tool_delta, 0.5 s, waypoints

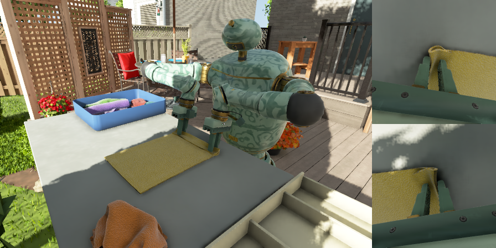R -17 415 883, -15 98 -12, 70 19 68, 16. L 109 415 738, -16 98 -13, -74 -20 -64, 16. Base. Camera 1232, 0 39 92, 100 -1 0

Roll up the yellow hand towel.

R500497501504500500495 L500503502497500500494 B500500500
